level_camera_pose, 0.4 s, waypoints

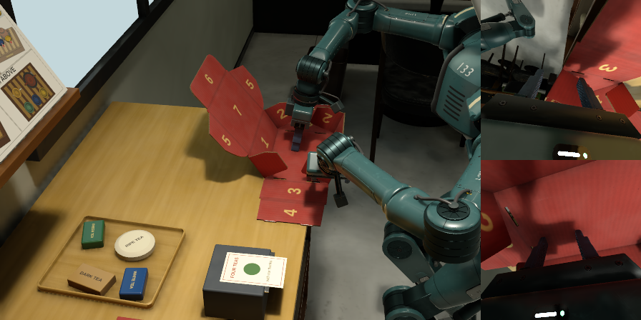R 127 828 1283, -14 99 3, -20 0 -98, 55. L 189 803 1084, 8 77 63, -99 -1 14, 66. Base. Camera 1644, -2 57 82, 100 3 0
R532707571486599503480500402055 L547701521508577563401499514066 B500500500

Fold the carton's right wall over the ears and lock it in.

R532709571487599503480500402055 L538685520514589544402506519110
